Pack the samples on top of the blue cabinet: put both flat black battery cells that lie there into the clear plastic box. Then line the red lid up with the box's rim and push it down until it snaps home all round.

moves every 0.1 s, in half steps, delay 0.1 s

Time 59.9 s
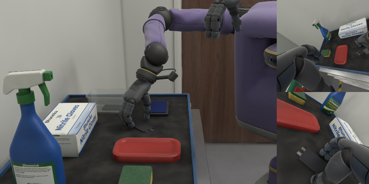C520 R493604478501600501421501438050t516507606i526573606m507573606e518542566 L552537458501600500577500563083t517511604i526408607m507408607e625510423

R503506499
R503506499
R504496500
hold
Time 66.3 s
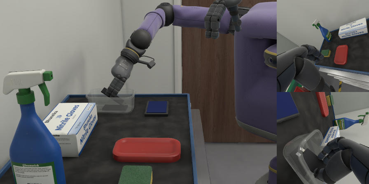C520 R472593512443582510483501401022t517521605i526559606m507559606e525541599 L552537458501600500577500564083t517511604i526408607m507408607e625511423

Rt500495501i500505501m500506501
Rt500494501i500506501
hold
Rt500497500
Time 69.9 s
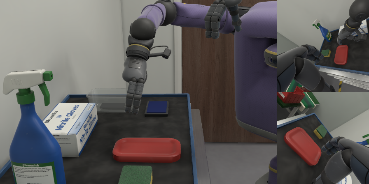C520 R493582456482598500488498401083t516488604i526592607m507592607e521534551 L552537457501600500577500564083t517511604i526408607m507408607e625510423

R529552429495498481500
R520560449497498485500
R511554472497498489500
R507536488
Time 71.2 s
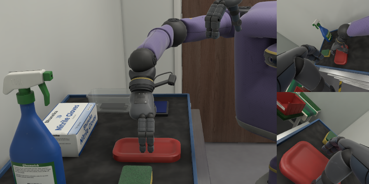C520 R500599438500600496489496401083t517487603i526594605m507594605e527548531 L552537457501600500577500564083t517511604i526408607m507408607e625510423

Rt498486489i500514489m500514489
Rt500492493
Rt501497496
hold
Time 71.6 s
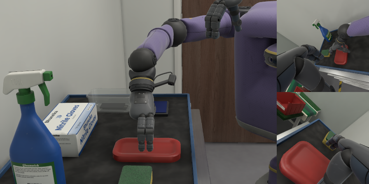C520 R500599438500600496489496401083t516470592i526611593m507611593e527548531 L552537457501600500577500564083t517511604i526408607m507408607e625510423

hold
R505506503t500504503i500496504m500496504
R505514503
R505522503i500496504m500496504
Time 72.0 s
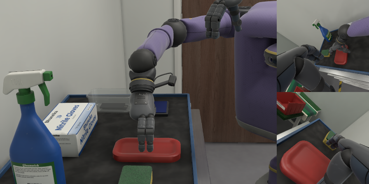C520 R500600438500600496489496401083t517471592i526611594m507611594e527549532 L552537457501600500577500564083t517511604i526408607m507408607e625510423

R505524503t500502503i500495504m500495504
R505520503499500502500
R503514502t500500501i500499500m500499500
Rt500501500i500497501m500498501
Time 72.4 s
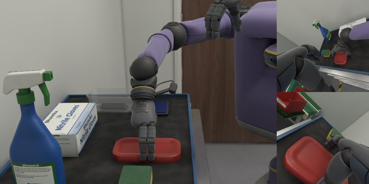C520 R501605438499600496489496401083t517474595i526605598m507605598e527552532 L552537457501600500577500564083t517511604i526408607m507408607e625510423

Ri500499500m500499500
hold
Rt500504502i500497501m500499500
Rt500504504i500491507m500491507
Rt500510506i500490507m500490507
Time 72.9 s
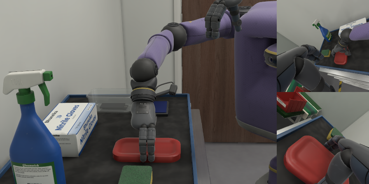C520 R501605438499600496489496401083t517476596i526603599m507603599e527552532 L552537457501600500577500564083t517511604i526408607m507408607e625510423

Rt500508505i500490506m500490506
Rt500508504i500488503m500488503
R503498502t500501501i500499500m500499500
Rt500499499i500498500
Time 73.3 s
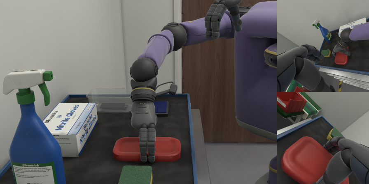C520 R501605438499600496489496401083t517482601i526593605m507593605e527552532 L552537457501600500577500564083t517511604i526408607m507408607e625510423

Rt500505501i500496501m500499500
Ri500494502
Rt500506502i500490503m500495502
Rt499507503m500494502
Rt499507503i500490503
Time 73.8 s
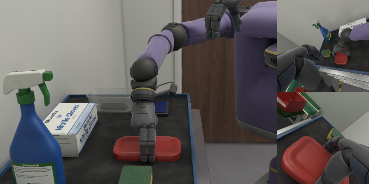C520 R501605438499600496489496401083t517484601i526593606m507593606e527552532 L552537457501600500577500564083t517511604i526408607m507408607e625510423

hold
R503494502i500490502
R503486502
R501468507
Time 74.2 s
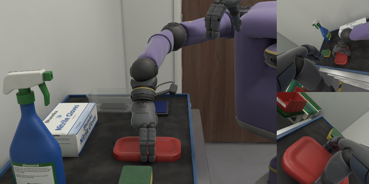C520 R501605438499600496489496401083t517484602i526594606m507594606e527552532 L552537457501600500577500564083t517511604i526408607m507408607e625510423

R497448514
R492430526501502498500e491462520
R486418541e486452529
R479422557503502499500
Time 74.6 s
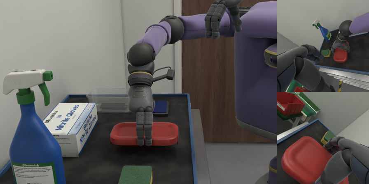C520 R499593442500600496488496401083t517485602i526594606m507594606e525546535 L552537457501600500577500564083t517511604i526408607m507408607e625510423

R471438571503502499500
R466460584504502497500
R460480595
R459492601501502498500
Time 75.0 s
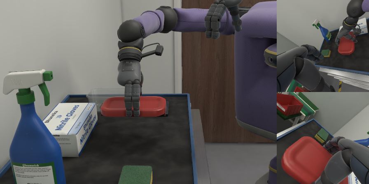C520 R492582458501600498487499401083t517485602i526594606m507594606e521539548 L552537457501600500577500563083t517511604i526408607m507408607e625510423

R457498604504502497500e492504576
R457500604e497502571
R456500603503502499500e500506569
R456500603504502497500e502508558
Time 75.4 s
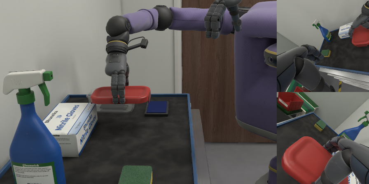C520 R482582481502600500486500401083t517485602i526594606m507594606e518540566 L552537458501600500577500563083t517511604i526408607m507408607e625510423

R456498603504502497500t498505501m500493502e505506553
R460500595
R468504581503502499500
R478506559
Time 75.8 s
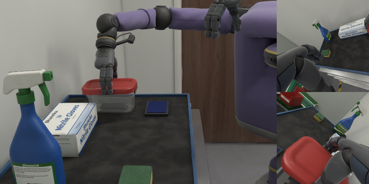C520 R472583503503600502484502401083t517485602i526594606m507594606e519542580 L552537458501600500577500563083t517511604i526408607m507408607e625510423

R487504536
R496500516
R502498505
hold
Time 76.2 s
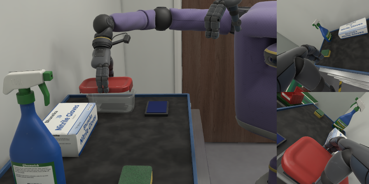C520 R469584510504600502484503401083t517484602i526594606m507594606e520543584 L552537458501600500577500563083t517511604i526408607m507408607e625510423

hold
R503496499
R505500498503500499500
R510508499506502497500
R512514500506502497500
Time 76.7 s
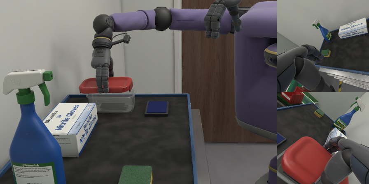C520 R469585510504600503484504401083t517484602i526594606m507594606e520543584 L552537458501600500577500564083t517511604i526408607m507408607e625510423

R511518501504500497500
R510516503504500497500
R511510504
R515502506
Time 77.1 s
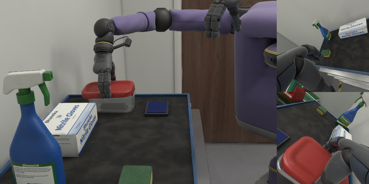C520 R470589510506600507483508402083t517484602i526594606m507594606e520544584 L552537458501600500577500564083t517511604i526408607m507408607e625510423

R517498510
R516498509496500503500
R512502507493500505500
R509504508489500508500
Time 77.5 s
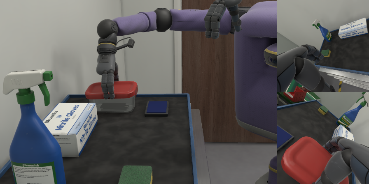C520 R473590512506600506483507402083t517485602i526594606m507594606e521545587 L552537458501600500577500564083t517511604i526408607m507408607e625510423

R509504505489500508500
R507504504490500506500
R506504501493500505500
R504502500495500504500
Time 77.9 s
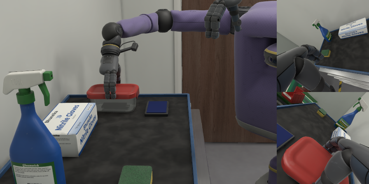C520 R474592513501600498483499401083t517485602i526594606m507594606e522547593 L552537458501600500577500563083t517511604i526408607m507408607e625510423

hold
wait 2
Rt499503501i500494501m500496501
Rt500499500i500499500m500499500
Rt500498499i500502499m500502499
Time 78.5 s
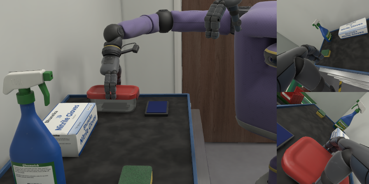C520 R474592513499600496483496402083t517484602i526594606m507594606e523547594 L552537458501600500577500564083t517511604i526408607m507408607e625510423

Rt498496498i500504498m500504498
Rt500495496i500507495m500507495
Rt500495497
Rt501500499i500503497m500503497
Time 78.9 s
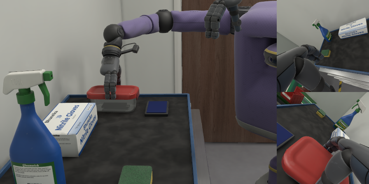C520 R474592513499600496483496402083t516480600i526598604m507598604e523547594 L552537458501600500577500564083t517511604i526408607m507408607e625510423

hold
R504490500t500502501
R504480500i500500501m500500501
R503470499t500508505i500489506m500489506
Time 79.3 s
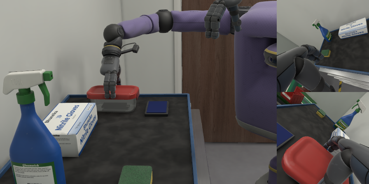C520 R474592513499600496483496402083t517480599i526601601m507601601e523547594 L552537458501600500577500563083t517511604i526408607m507408607e625510423

R503464499t500511506e498484495
R503470499i500488504m500488504
R503482499503500499500t500513503i500489501m500489501
R504494497t500511501i500487500m500487500
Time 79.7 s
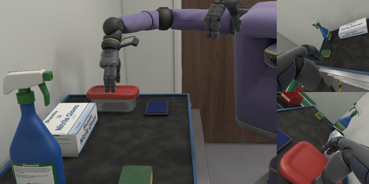C520 R474586513499600496483496402083t516488604i526591606m507591606e523544594 L552537458501600500577500564083t517511604i526408607m507408607e625511423

R504500497503500499500t500508501i500495500m500495500
R504502497503500499500t500505500i500495500m500495500
Ri500498500m500499500
R504498500502500501500t500506501i500495500m500497500
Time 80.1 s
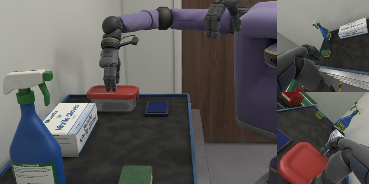C520 R474586512500600498483499401066t516499606i526581606m507581606e522544593 L552537458501600500577500564083t517511604i526408607m507408607e625510423

Rt500502500i500498500m500499500
Rt500506500i500495500m500497500
Rt501500500i500498500m500499500
Rt500498500i500501500m500501500
R503498499
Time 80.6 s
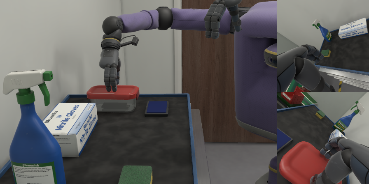C520 R474586512500600499483499401056t517505606i526576606m507576606e522544593 L552537458501600500577500563083t517511604i526408607m507408607e625510423

R503502499i500501500m500501500
R504506497
R504506500
R504506500
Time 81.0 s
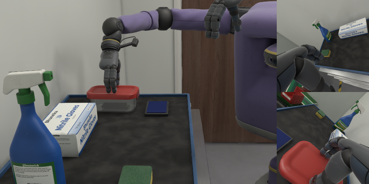C520 R474587512500600499483499401060t517503606i526578606m507578606e522544593 L552537458501600500577500563083t517511604i526408607m507408607e625510423

R504506500
R503508499
R502512501
R503516502i500499500
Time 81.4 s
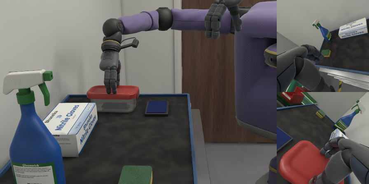C520 R474588512500600499483499401061t517501606i526578606m507578606e522545593 L552537458500600500577500564083t517511604i526408607m507408607e625510423

R503518502t500505500i500496500m500498500
R503522502t501510501i500493500m500496500
R503526504t501513501i500492500
R504530505t501511501i500494500
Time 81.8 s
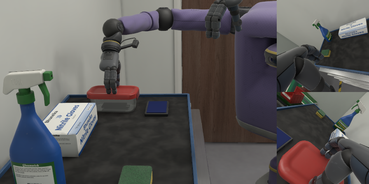C520 R474588512499600499483499402061t516500606i526577606m507577606e522545592 L552537458500600500577500563083t517511604i526408607m507408607e625511423

R504534505t500509500i500496500m500499500
R504536505501500498500i500498500
R503540506t501507500i500499500m500501500
R500500500500500500500t501506500i500501500m500502500
hold
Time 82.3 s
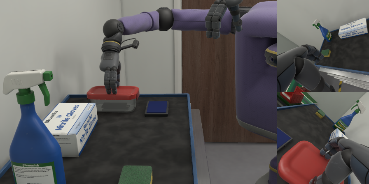C520 R474588512499600499482499402059t516500605i526575606m507575606e522545592 L552537458500600500577500563083t517511604i526408607m507408607e625511423

R500500500
hold
hold
hold
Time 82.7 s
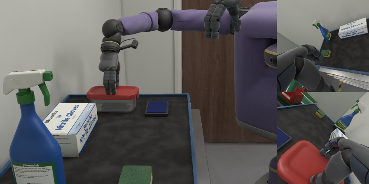C520 R474589512499600499482499402055t517506605i526576606m507576606e522545592 L552537458501600500577500564083t517511604i526408607m507408607e625511423

Rt500497500i500501500m500501500
Ri500502501m500502501
R504492500
R504482500t500497501i500503501m500503501
R513464501t500484499i500514500m500514500
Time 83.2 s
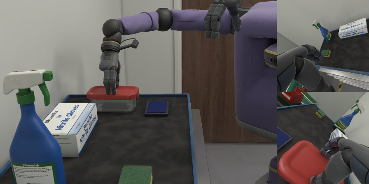C520 R474588512499600499482499402059t517504605i526578607m507578607e522545592 L552537458501600500577500563083t517511604i526408607m507408607e625510423

R525446505t500482497i500517498m500517498
R545434509 L504498500
R565428516503500499500t500494498
R575430517t500498499
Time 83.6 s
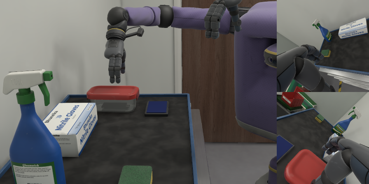C520 R481577513499600499482499402083t517486603i526594605m507594605e524542596 L552537458501600500577500564083t517511604i526408607m507408607e625510423

R575436517e516482532
R560452515501500498500e514484524 Le500498500
R541468509
R521484503
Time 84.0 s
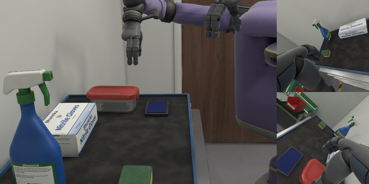C520 R494565517500600500482500402083t517486603i526595605m507595605e527539604 L552537458500600500577500563083t517511604i526408607m507408607e625510423

R509492500
hold
hold
hold
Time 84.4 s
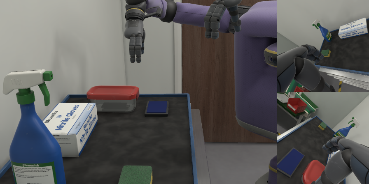C520 R496564517500600500482500402083t517485602i526595605m507595605e528538605 L552537458501600500577500564083t517511604i526408607m507408607e625510423

hold
hold
hold
hold
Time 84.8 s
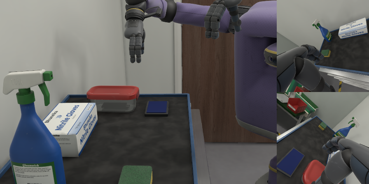C520 R496564517500600500482500402083t517485602i526595605m507595605e528538605 L552537458501600500577500563083t517511604i526408607m507408607e625510423

hold
hold
hold
hold
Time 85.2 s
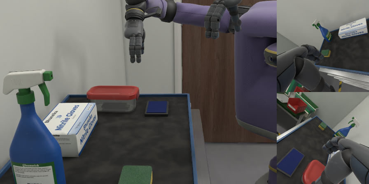C520 R496564517500600500482500402083t517485602i526595605m507595605e528538605 L552537458501600500577500563083t517511604i526408607m507408607e625510423

done
